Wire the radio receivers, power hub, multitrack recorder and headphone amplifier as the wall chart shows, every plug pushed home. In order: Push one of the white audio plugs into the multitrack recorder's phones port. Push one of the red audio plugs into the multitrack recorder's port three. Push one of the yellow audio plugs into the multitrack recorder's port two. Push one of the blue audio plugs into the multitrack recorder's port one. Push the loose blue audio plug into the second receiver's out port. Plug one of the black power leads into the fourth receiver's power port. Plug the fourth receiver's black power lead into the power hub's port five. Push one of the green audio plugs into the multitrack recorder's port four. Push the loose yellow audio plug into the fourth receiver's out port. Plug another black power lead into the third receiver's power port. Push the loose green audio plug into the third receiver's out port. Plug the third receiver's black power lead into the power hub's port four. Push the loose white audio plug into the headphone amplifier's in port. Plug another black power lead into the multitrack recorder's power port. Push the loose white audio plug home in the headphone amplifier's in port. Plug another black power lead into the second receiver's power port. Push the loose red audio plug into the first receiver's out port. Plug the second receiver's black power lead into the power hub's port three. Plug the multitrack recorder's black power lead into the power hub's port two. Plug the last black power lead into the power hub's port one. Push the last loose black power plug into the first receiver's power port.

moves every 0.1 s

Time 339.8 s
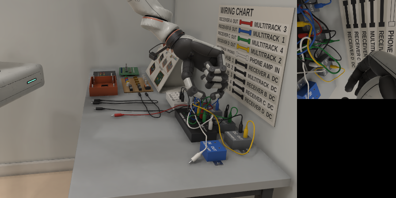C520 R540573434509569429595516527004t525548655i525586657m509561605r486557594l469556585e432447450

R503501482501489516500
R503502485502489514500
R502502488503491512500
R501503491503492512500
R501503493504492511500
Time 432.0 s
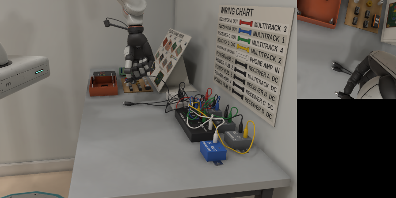C520 R480581513487569429531571563000t525553655i526579657m509564589r485561580l469559573e416442493

R537491510477517481500
R537492511480518476500
R537494512485517472500
R538496514489516469500
R537498514495513467500
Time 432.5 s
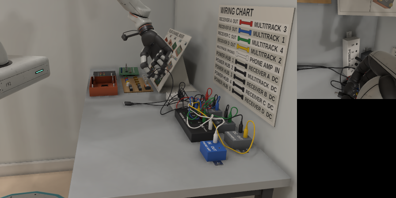C520 R499577518486553416574561527000t525553655i526579657m509564589r485561580l469559573e422457508

R537500515499510466500
R537503516504508466500
R537509517508505468500
R534517516508502474500
R529525514506500482500
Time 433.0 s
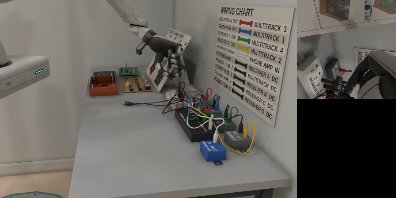C520 R523583528508564424599506515000t525553655i526579657m509564589r485561580l469559573e425468515

R521529509503498490500
R513527503501498496500
R507520499
R503511498
R500504499
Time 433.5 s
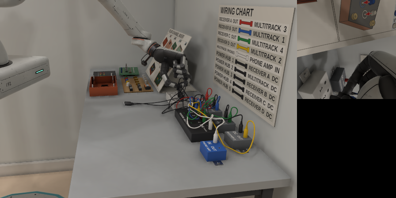C520 R529593530512565425599500516000t525553655i526579657m509564589r485561580l469559573e429479518

R499501499t501508496i501493496l501501499
Rt501506497i501495498m500501499
hold
Ri501495497
R498502502502500500500t501507497i501494497
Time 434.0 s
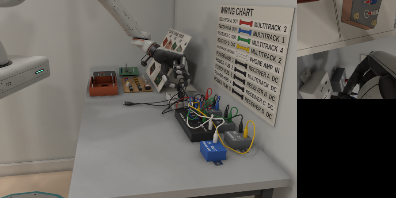C520 R529594530513565425599500517000t525553655i526579657m509565588r485561579l469560572e429480518

R497504504504500500500
R497505502l500499500
R498504500
R499504499
R500503499
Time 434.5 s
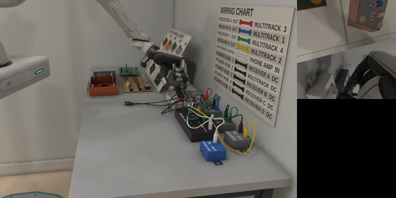C520 R528597531513567427599499516000t525553655i526579657m509565588r485561579l468559572e429480518

R500502498
R500501497
R501500496
hold
R498500499
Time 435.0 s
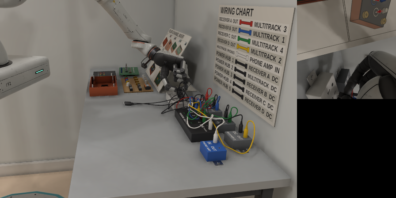C520 R529598530513567427599499517000t524553655i526579657m509565588r485561579l468559572e430481518

R497500502
R496501503t501508496i501493497
R496501504499500499500t501510495i501492496m500499501
R497501505498500499500t502511495i502490495
R497501505497500499500t502512494i502488494
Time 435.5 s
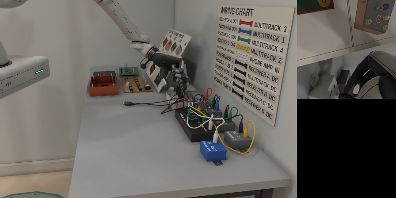C520 R528598532513566426599499517000t523553655i526579658m509564589r485561579l468559572e429482519

R497501502t503514493i503487492
R497502500t503515492i503485491
hold
hold
hold
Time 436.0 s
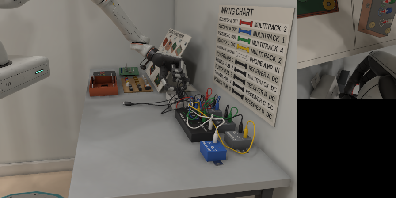C520 R528599532514565425599498517000t523554654i526579658m509564589r485561579l468559572e429484520

R497503500t505522488i505478486r500500501l501500501
R497504500t506528482i506472480
R496506500t506529482
R496508499i507471479r500500499l501500500
R495509498t507529482
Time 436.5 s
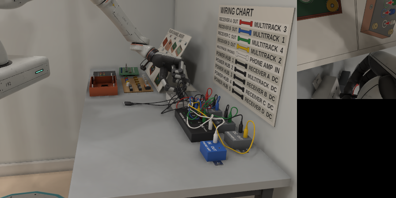C520 R528599533514565425599498517000t522554654i526580658m509564589r485561580l468559573e429485520

R494510497i507470479
R495511498
R496510499
R495508499
hold
R495508498
hold
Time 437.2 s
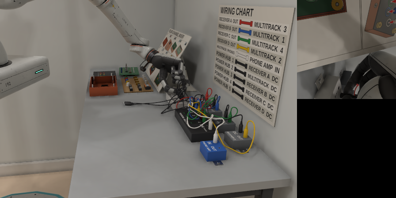C520 R528601533514565425599497516000t522555654i526580658m509564589r485561580l469559572e429486521

R497504499
R498500499
R498498499
R499496500
hold
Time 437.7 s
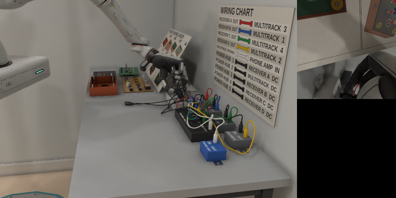C520 R528601533514565425599498517000t522555654i526580658m509564589r485561580l469559572e429485520

hold
R497503500
R496507499
R496508499
Rt504522487i505476484
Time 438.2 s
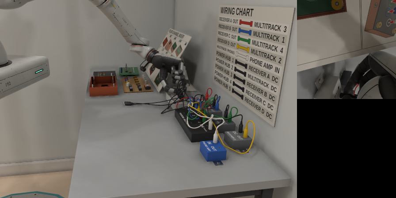C520 R528601533514565425599497517000t522555654i526580658m509564589r485561580l469559572e429486521

R498506499t502508497i502491496
R499504499t500499500i500501500
R499502499t501498500
Rt501498500i499502500
R499494498t501497500i500503500
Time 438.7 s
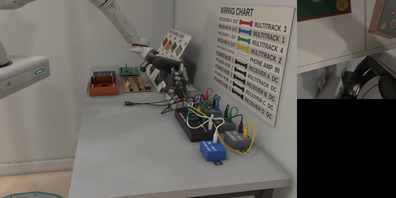C520 R528602533514565425599498517000t522553654i525581658m509564589r485561580l469559572e429486521

R498487499t501495500i499507499m500499502r500499502l500499502
R497475501m500499508r500498506l500500504
R495466501500500501500t501497500i499502499m500499508r500498505l501498505
R490459499501498507500i500499499m499500509r500498509l502498508
R484458496503496514500t501497500i500500499m499500508
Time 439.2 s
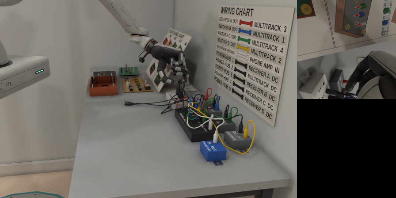C520 R526591533513565425598500517005t523548654i525587657m509562597r486559585l469558577e426474518

R479465493506493521500t500492500i499507499m499500507r500499507l500501504
R476477491508490527500t500487501i499512500m500500503r500500503l500500503
R476487490510489527500t498484506i497515505m500500502r500500503
R478492490512489525500t496484514i497516515
R480496490514489524500t498485519i498515520l501499501
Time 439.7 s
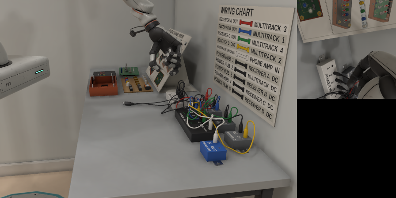C520 R514578530496576435586536536027t523533658i523601660m509562604r486557593l469556584e422454504

R482498491515489522500t501490515m500500501
R483501491516489519500t502495508i500505506
R484501491517490518500t501499502i500501501
R485503491517490517500t502498501
R485504491517489515500
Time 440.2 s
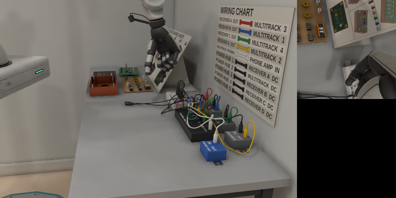C520 R503579526478587455555549567047t523520676i521614678m509562606r486557594l470556585e424449492

R484506490519489514500t499498500
R484508490520489514500
R485513489522488513500
R484517489523488512500
R484521489524488510500
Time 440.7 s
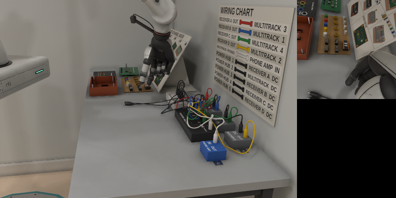C520 R493585523465592481526529592049t522518676i521614678m509562606r486557594l470556585e432454481

R483525491524488508500
R483526493520491506500
R485523496515494504500
R489517498508497502500
R493510499
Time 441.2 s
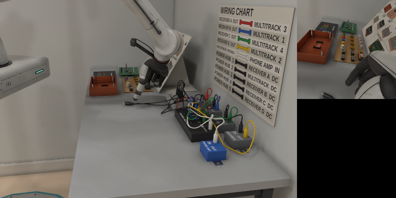C520 R485597522458591504509500600049t522518676i521614678m509562606r486557594l470556585e442466475

R496504499
R498501499
hold
hold
R497497498499500500500
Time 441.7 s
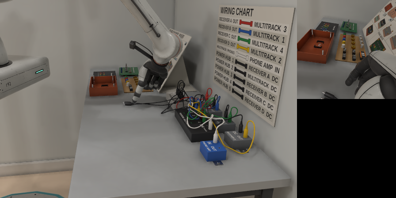C520 R485598522458591504510500600049t522518676i521614678m509562606r486557594l470556585e442467475

R493496495497501499500
R486497491494502498500
R481499487490502497500
R479501485489502496500
R481501486490502496500
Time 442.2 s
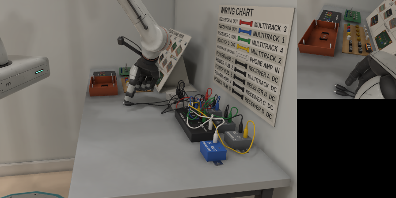C520 R476598515462592492514514598049t522518676i521614678m509562606r486557594l470556585e436457475

R486501490493501498500
R491501494496501499500
R496504497
R498506498
R499507499
